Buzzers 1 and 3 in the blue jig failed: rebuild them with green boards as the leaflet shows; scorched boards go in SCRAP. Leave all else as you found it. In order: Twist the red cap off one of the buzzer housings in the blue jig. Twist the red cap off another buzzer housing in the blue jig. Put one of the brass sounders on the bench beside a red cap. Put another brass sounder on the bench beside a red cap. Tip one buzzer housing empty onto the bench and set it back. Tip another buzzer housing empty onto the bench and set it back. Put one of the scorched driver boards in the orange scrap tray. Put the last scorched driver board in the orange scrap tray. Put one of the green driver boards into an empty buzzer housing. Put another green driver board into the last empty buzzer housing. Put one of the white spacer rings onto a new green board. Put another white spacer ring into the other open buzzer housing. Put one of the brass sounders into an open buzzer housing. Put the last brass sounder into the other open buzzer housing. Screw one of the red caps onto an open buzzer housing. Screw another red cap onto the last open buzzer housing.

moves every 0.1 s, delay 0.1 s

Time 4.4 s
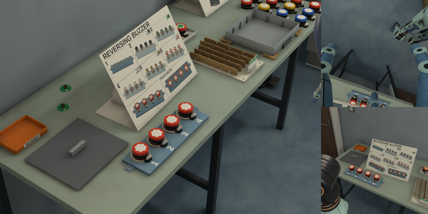C538 R634733551499600500437500422142t500418647i571541647m429541647e621629475

hold
B503498501
B511492502
B522485503
B532478505
B541473507
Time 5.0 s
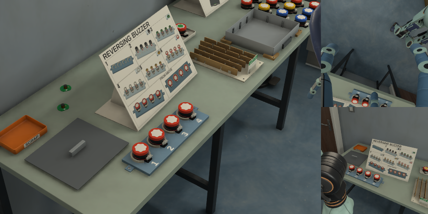C538 R630732561499600500438500422142t500418647i571541647m429541647e618629485

B546469508
B548468508
B546469507
B542471507
B536475506
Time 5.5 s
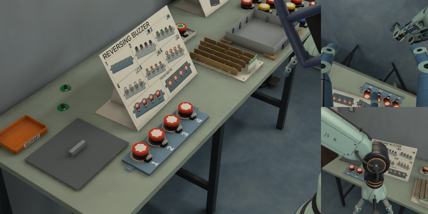C538 R618733588499600500440499420142t500418647i571541647m429541647e609629508

B529480505
B519487503
B508495501
hold
hold
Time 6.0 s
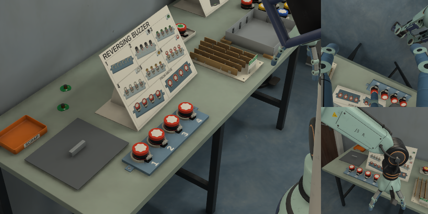C538 R613733601499600500441499419142t500418647i571541647m429541647e603629524

hold
hold
hold
hold
hold
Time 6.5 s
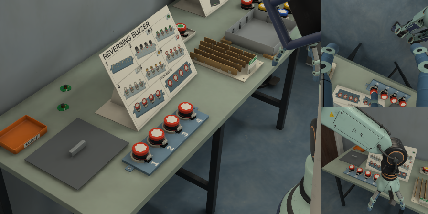C538 R613733600499600500441500419142t500418647i571541647m429541647e603629523

R486506499500502500500t500511500i491495500m509495500
R470512498500505500500t500512500i490494500m510494500
R457516497500507500500t500511500i491495500m509495500
R450519496500510500500t500507499i491495499m509495499
R446521495500512500500t500506500i491495500m509495500
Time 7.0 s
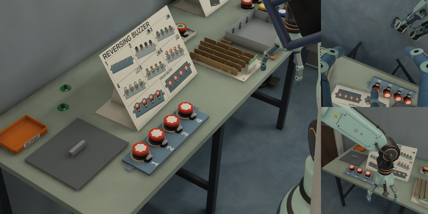C538 R596739599500600500433500426120t500432647i559534647m441534647e599630525

R443522495500514501500t500505500i491495500m509495500
R442522496501516501500t500506500i490494500m510494500
R443522496501516501500t500507500i490494500m510494500
R442522496500517501500t500508500i490494500m510494500
R442522496500517501500t500508500i490495500m510495500
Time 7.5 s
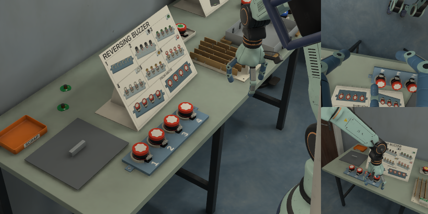C538 R568750596500600500416500446093t500441647i545526647m455526647e591633529

R442522496500517501500t500508500i496498500m504498500
R442522495500517501500t500508500i496498500m504498500
R443521495501516501500t500508500
R446520496501514501500t500503500i494496499m506496499
R451519497500512501500t500513498i481489495m519489495
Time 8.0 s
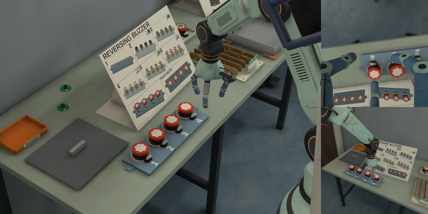C538 R534763593501600500403501476072t500454647i537521647m463521647e573645538

R455518497500510501500t500504499i495497499m505497499
R462515498500508501500t500501500i506503501m494503501
R469512498500506501500i511506502m489506502
R475509498500504501500i507504501m493504501
R481507499501502501500
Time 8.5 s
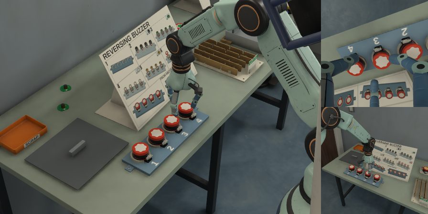C538 R515771591501600500401501490067t500458646i536520646m464520646e563653541

R490504500501501501500
hold
hold
R500500500
hold
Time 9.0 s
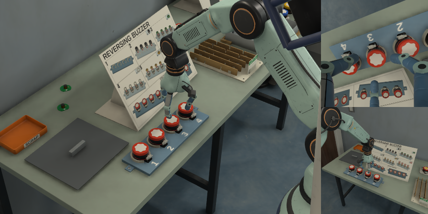C538 R512772591500600500400500491069t500458646i537521646m463521646e560656541

R498506500
R496518502
R494526503499500500500
R494527503
R497522501
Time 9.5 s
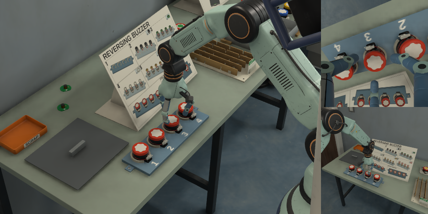C538 R510780591500600499400500491069t500458646i537521646m463521646e557660543

R499517500
R499510500
hold
hold
hold
R501500501
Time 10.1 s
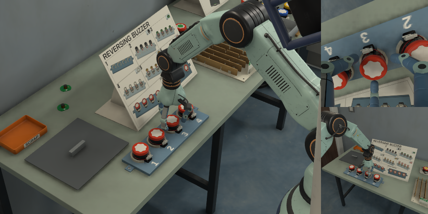C538 R509786591500600499400500491069t500458646i537521646m463521646e555665546

R502501502
hold
hold
hold
Rt500512500i490494500m510494500
hold
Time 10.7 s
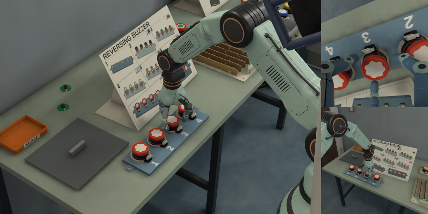C538 R510787592500600499400500491069t500458646i537521646m463521646e555665546

Rt500512500i490494500m510494500
Rt500503499i496498499m504498499
Rt500515494i481489492m519489492
R500500500t500526487i467481481m532481481
Rt500532484i462478475m538478475
Rt500530485
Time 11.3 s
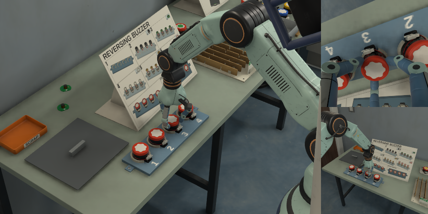C538 R510787592500600499400500491047t500469646i528516646m472516646e555665546

R500500499500496500500
R501501498499488500500i464478477
R501501497497483500500
R501501497496481499500
R501500497497481499500
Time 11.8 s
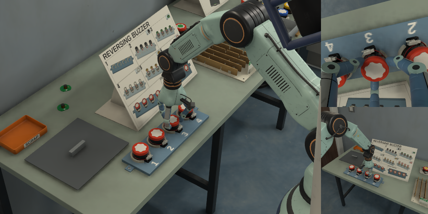C538 R510787591500600497404500473047t500470645i525517645m471515646e555666547

R501498497497481500500
R501495498497480500500i470474478m542483476
R501494499497481500500
R500492500499485500500m541481475
R499491502502492501500
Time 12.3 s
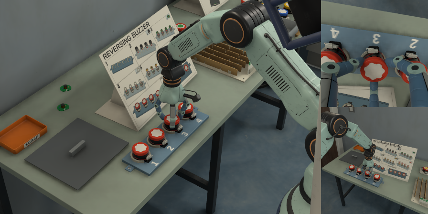C538 R510785591502600493417498444046t500470645i525516645m471516646e555666547

R499490503504501502500i465478477m538478475
R499489503504508502500m536477476
R500490501503509501500
R500495500502505500500
Ri463480477m535477477
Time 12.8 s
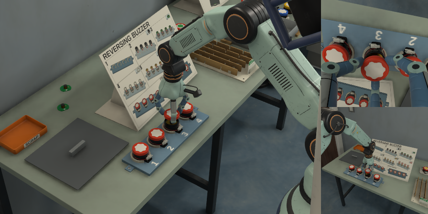C538 R510780592500600499416499446046t500470645i528514646m474517645e557661544

hold
hold
R505496509
R512492520500499500500
R518494531500498500500
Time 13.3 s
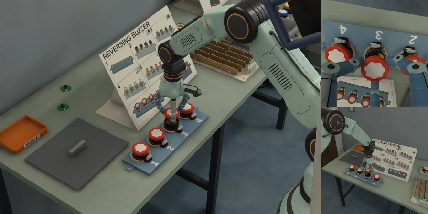C538 R510779593500600500415500447047t500470645i528515646m473517645e558661544

R523498539500497500500
R525500543500496500500m535476476
R525500544500495500500
R524500542500495499500
R525500543501495499500
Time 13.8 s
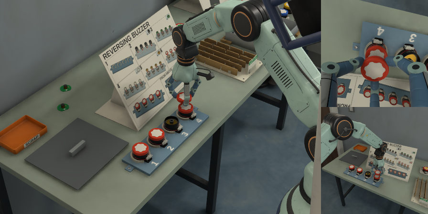C538 R523777616500600499420499440047t500469645i527515646m473516645e565668557

R525501542501495500500
R524504541501496500500
R518516530501496500500
R511528520500496500500
R505532509
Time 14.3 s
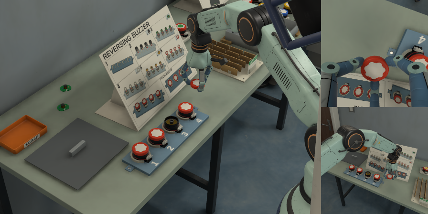C538 R534780635500600499425500434047t500469645i527515646m473516645e569678566

R501530503501498500500
R500523500
R499517499
R500509499
hold
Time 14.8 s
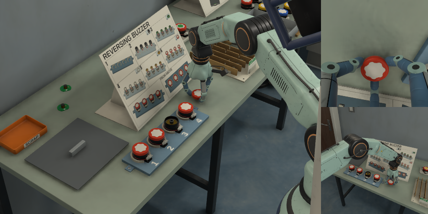C538 R536794638500600500427500432047t500469645i527515646m473516645e569688570

hold
hold
Rt500523490i471484484m528481484
Rt500508498i489494497m510493497
Rt500499500i501500500m499501500
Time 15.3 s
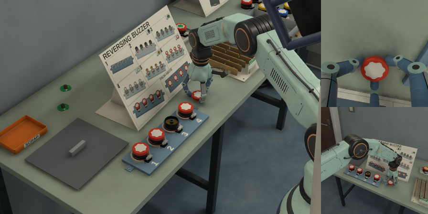C538 R536795638500600500427500432048t500469646i527516646m472516646e569688570

Rt500497500i503501500m498502500
Rt500496500i504502500m497502500
Rt500490500i508505500m492505500
hold
Rt500495500m495503500
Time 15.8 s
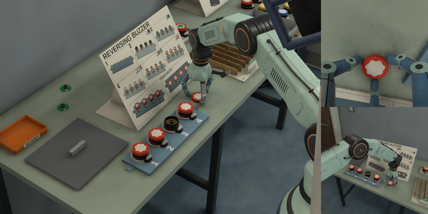C538 R536795638500600500427500432062t500461646i534519646m466520646e569688570

Rt500499501m498501501
Rt500500501
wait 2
R499485500
R498470498500501500500
R492462487500504500500
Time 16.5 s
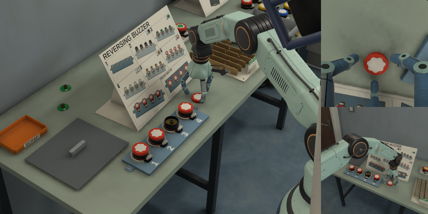C538 R535790638500600500427500432070t500458647i537521646m463522647e569686569

R484462474500507500500
R475474462500509500500
R468488452499511500500
R466497449499512500500
R466499447500513500500
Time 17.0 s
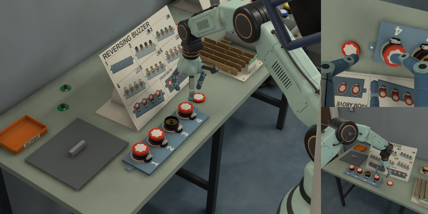C538 R523777619500600500417500445070t500458647i537521646m463522647e565669558

R467500448500513500500
R466500448499514500500
R466500448499514500500
R466500449500513501500
R467500449499512501500
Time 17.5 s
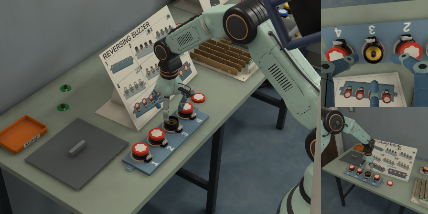C538 R505777590500600501405501468070t500458647i537521646m463522647e556661543

R468499451499512500500
R471500456499510500500
R474500460500508501500
R478500467500506501500
R481500472499504500500
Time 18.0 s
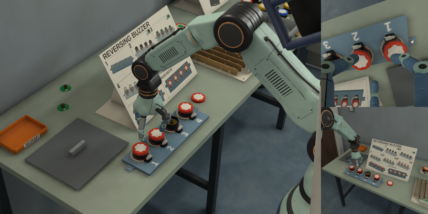C538 R489777565500600501401500486070t500458647i537521646m463522647e549659531

R486500478499503500500
R489500484
R494500492500501500500
hold
R500500500
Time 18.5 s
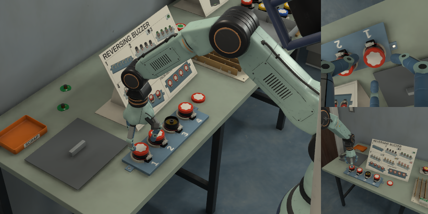C538 R483777556500600500400500491070t500458647i537521646m463522647e546660526

hold
R500501500
R501509499
R502516499500500501500
R501518500
R501516500
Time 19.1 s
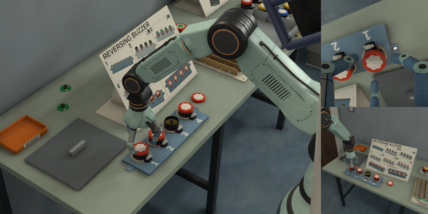C538 R484781556500600500400500491070t500458647i537521646m463522647e545661527

R501513499
R500509499
R500505500
R500502500
hold
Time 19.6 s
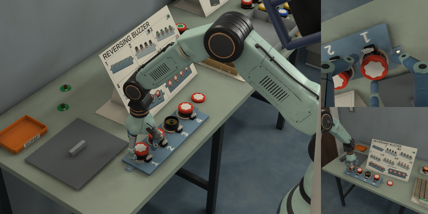C538 R484786556499600500400499491070t500458647i537521646m463522647e543664528

hold
Rt500506500i495497501m505497500
Rt500512500i490494501m511494500
Rt500512500i490494501m511494500
Rt500501500i496498500m504497500
Rt500510496i488493495m512493495
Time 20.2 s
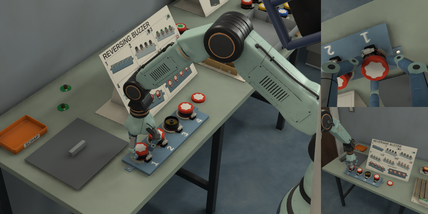C538 R484786556499600500400499491051t500467647i529517647m471517647e543664528

Rt500523490i473484486m527484486
Rt500534483i462478475m539478474
hold
R500500500499499500500m537477475
R500501499499492500500
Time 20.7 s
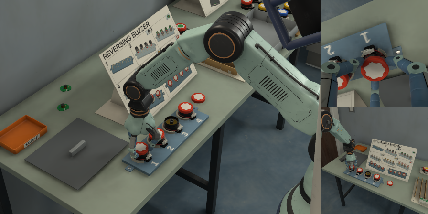C538 R484786556499600500400499490047t500470645i527516646m473517646e543664528

R501501497498485499500t500531485
R501501496497481499500
R501501496496481499500
R501499497497481499500i467477477
R501496498497481500500i470475478m542481475
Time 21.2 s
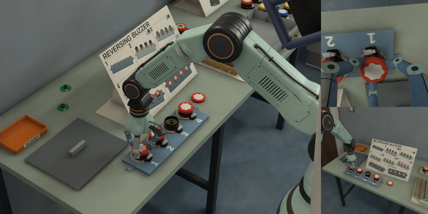C538 R485787555501600496407500463047t500470645i522519645m468513646e542665529

R500493498497480500500i472473479m544483475
R500492499498482500500
R499492501500489501500m543480474
R499491503503496502500i467477477m540478475
R500489504504504502500i463479476m537476476
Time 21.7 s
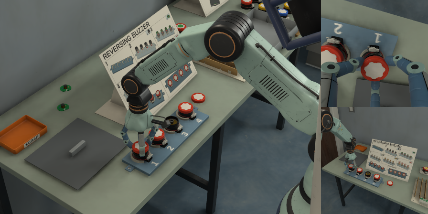C538 R484783555501600496421498438046t500470645i529513646m475518646e544663528

R499489503504510501500i461480475m534475476
R499493501503508500500
R500498500501503500500
hold
hold
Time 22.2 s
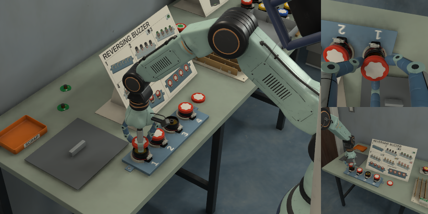C538 R484779556500600500415500447046t500469645i528514646m475517646e545661527

R494495491500499500500i461480475m534475476
R487491481500498500500
R479494470500496500500
R474498463500494500500
R471501460500494500500
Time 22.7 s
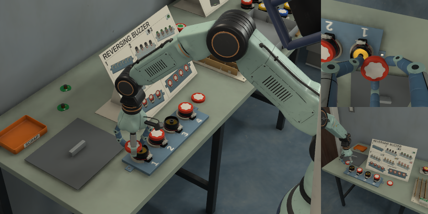C538 R478777546500600500418500443046t500469645i527515646m473517646e543660523

R472504460500493500500
R479516470500493500500m535475476
R487527481500494500500
R494532491500496500500
R498529498500497501500
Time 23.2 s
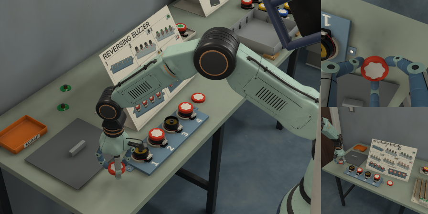C538 R467785530501600500425501434046t500469645i527516646m473516646e535668515

R500523500500498501500
R500517500
R500509500500499500500
hold
hold
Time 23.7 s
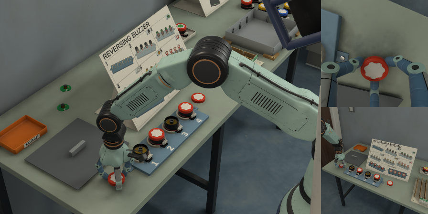C538 R467795530500600500427500431046t500469645i526516646m473516646e531674516

hold
Rt500517494i480488491m520486491
Rt500501500i499500500m501500500
Rt500498500i502501500m499501500
Rt500496500i503502500m497502500
Rt500491500i509504500m493504500
Rt500489500i509505500m491504500
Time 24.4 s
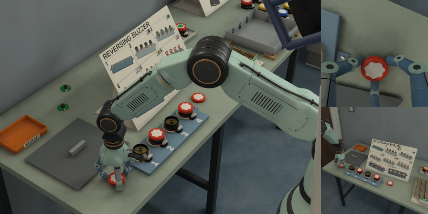C538 R467795530500600500427500431053t500466646i529517646m470518646e531674516

Rt500493500i506503500m494503500
Rm498501500
hold
hold
R500495500
R500486500
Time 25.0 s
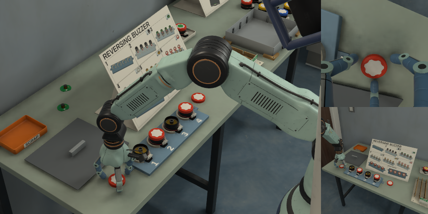C538 R467795530500600500427500431070t500457646i537521646m463521646e531674516

R500479500
R500476500
R500477500
R500480500
R500486500
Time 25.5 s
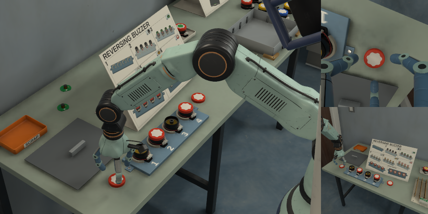C538 R467784530500600500427500431070t500457646i537521646m463521646e534668515

hold
R500499500
R500500500
hold
Rt500498501i502501501m498501501
Rt500489504i510506503m490506503
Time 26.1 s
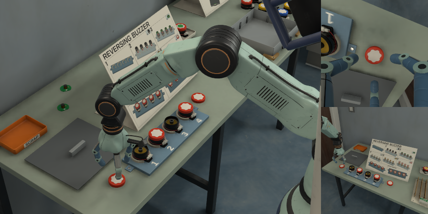C538 R467781530500600500427500431070t500457646i537521646m463521646e536666514

Rt500476504i522513503m478513503
Rt500471501i529516500m472517500
Rt500476498i524514497m476514497
Rt500483497
Rt500491497
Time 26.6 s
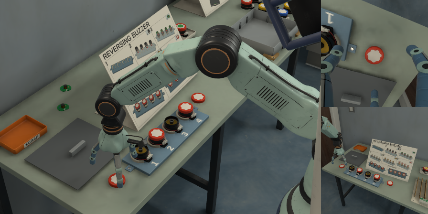C538 R467781530500600500427500431140t500423649i567539648m432539648e536666514

hold
Rt500500499
R502495504500501500500t500513500i490494500m510494500
R507487510500502500500
R515487520500505500500t500511500i491494500m509495500
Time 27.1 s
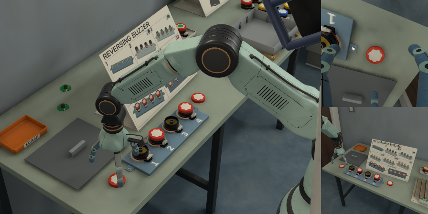C538 R467779531500600500427500432134t500425647i565538647m435538648e536666515

R523494532500510500500t500507499i491495499m508495499
R527500539500514500500t500506500i491495500m509495500
R527501539500515500500t500505500i490495500m509495500
R523504533500513500500t500505500i490494500m510494500
R518509526500511500500t500507500i490494500m509494500
